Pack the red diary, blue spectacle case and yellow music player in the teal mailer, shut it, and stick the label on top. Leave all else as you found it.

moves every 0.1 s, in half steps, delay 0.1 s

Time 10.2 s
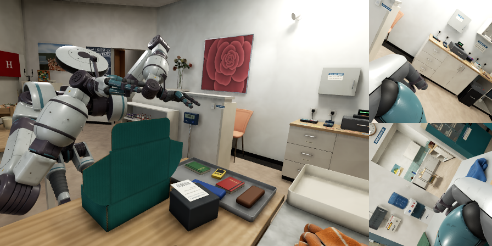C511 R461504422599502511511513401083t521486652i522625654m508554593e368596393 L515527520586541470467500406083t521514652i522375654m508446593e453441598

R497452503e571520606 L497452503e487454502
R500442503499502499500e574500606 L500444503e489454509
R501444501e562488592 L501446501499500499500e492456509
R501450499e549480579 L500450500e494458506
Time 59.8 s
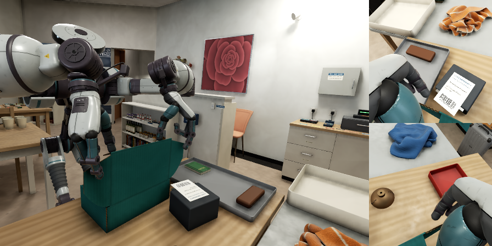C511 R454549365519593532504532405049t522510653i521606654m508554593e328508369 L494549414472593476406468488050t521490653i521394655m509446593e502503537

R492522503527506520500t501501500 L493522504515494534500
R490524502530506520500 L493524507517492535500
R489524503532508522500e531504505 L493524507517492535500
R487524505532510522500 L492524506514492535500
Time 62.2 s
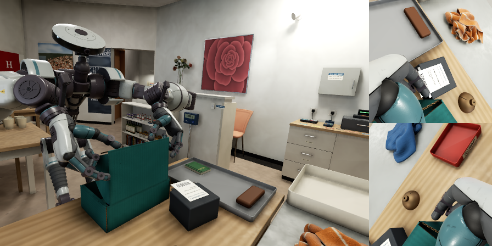C511 R454553374581545537504559420049t524510653i521606654m508554593e295525371 L485554411478546414420441490050t524490653i521394655m509446593e505526563

R516506504511484488500 L500508483485518507500t497499500
R513510504520484499500t498500500 L497512486495518520500
R511510503523486505500m501500500 L497510489502514524500m499500500
R507508501520488505500t498500500 L497508492502512518500t497499499
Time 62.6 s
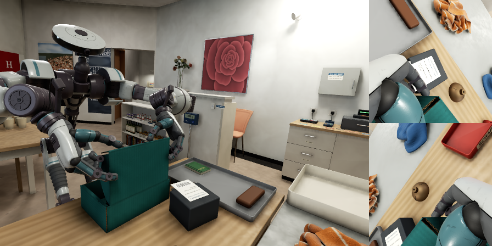C511 R456554375578538550514567427050t523510653i521606654m508554592e295527371 L485555409464538415426433502050t523490653i521394655m509446593e505529566

L497506494502508510500t497498499
R501502501
Rm500501501 Lt497498500m500499501
Lt497498500
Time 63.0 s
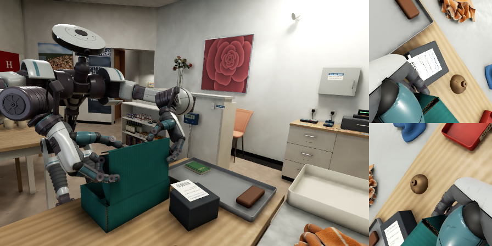C511 R456554375576536554516571431050t522509653i521606654m509554592e296527371 L484555409459536416430429504050t522491653i521394655m508446592e505529566

hold
Rm500500502 Lm500500502
R500504503 L496504499499500499500
R494506506494500494500 L492506503494500492500
R488508513488500486500 L485510510488500486500t498497501
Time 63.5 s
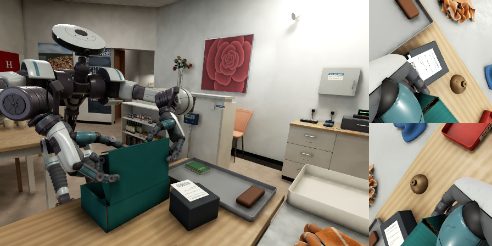C511 R456554376576536554516570430050t522509653i521606654m509554593e295527371 L484555409460536416428430505050t521491653i521394655m508446593e505530567

R479512519482500478500 L475514518482500478500e495524528
R472514526478500474500 L468516522477500472500e492534534
R470516529475500471500 L464518524474502470500e487558537
R470520529475500468500 L464522524472502468500m501499501e475592535
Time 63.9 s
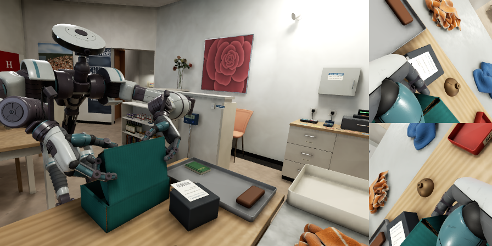C511 R451556380582531549527555421050t521509653i521606654m509554593e285530374 L479557413465530411418445514050t521490654i521394655m508446593e503537574

R472524526474498467500 L465526522474502467500e466614536
R474526525474498470500 L468530522474502467500e460612536
R475528523475496471500 L472532521475504468500t498497499m500500501e456608538
R475530520475494474500e464542524 L476530519477506470500e459590538
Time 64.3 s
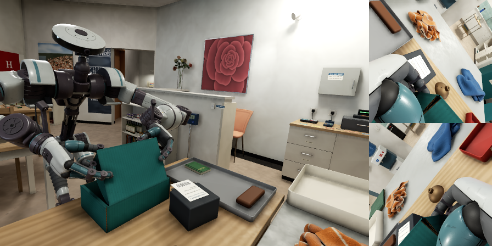C511 R446560384586523546536536414050t521509653i521606654m509554593e277534377 L474561417469523408409465522051t521490654i521394655m509445593e499552579

R479528516471488484500m499500500e472520515 L481528518488510469500t500498500i500502500m499501499
R483526512469482495500 L488526516499516469500t500495500i500506500m499501496
R486522506469480506500 L490522513509520467500t501496500i500505500
R489522503469482512500 L495520511516520468500t500497500i500503500m500500496
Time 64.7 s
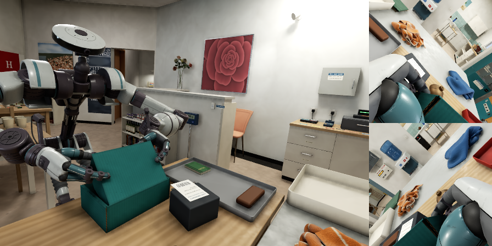C511 R441566387582528550548512413050t521509653i522606654m508554593e271536380 L470567421465528411406488533049t522491653i522396655m508446590e494560587

R492518503468486516500 L495518509522516468500t499498500i499500500m501500496
R494516503467488518500m501500500 L494518506523512470500t499499500e522442491
R494514503465490519500 L494516506525510468500t499500500i499498500m500500499
R494516503465492519500 L496516504525508468500m500500501
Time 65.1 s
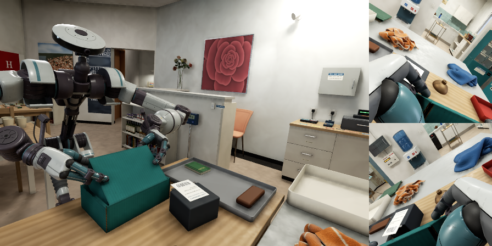C511 R440570388574546549555500416050t521509653i522606654m508554593e272530379 L469571423464545418409501540050t522491653i522396655m509446586e497553587

R494520506465494517500 L496520504523506467500m500500502
R496520504466496512500 L496520504519504468500m500500502
R497518503472496509500 L496518504513504474500t499495500i499502500m500500501
R499512501480498506500t500501500 L497512503509502481500t499493500i499504500m500500498
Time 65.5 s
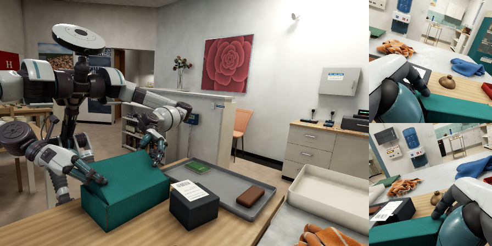C511 R438574389567565537559484421051t521509653i522606654m509555593e273527378 L468575424474564428412516546052t522493653i522395655m509446589e500546583

L499508501t500492500i500505500m500500496
R500504500497500500500i499500501 L500504500503500497500i499505500
Lt500496500i499504500m500500496
Lt500498500i499502500m500499497
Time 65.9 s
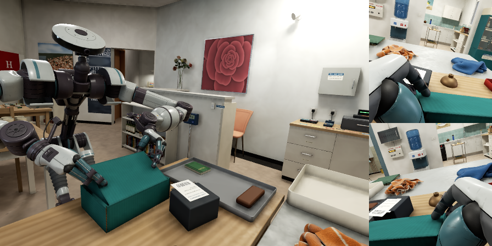C511 R438575388566567534560481422051t521509653i521606655m509555593e274528378 L468576424477567429414520546050t522490653i523395655m509446585e500546582

Rt500502500i500498500m500500499 Lt500499500i499501500m500500499
R501502501499500504500t500506500i500494500m500500497 L501502499503500500500i499500500m500500503e504488493
R503502503496502510500m500500496e513482493 L500502497510498498500t500499500m500501504
R504500504493504519500t500505500m500500496 L498500496520498497500t500499500m500500504
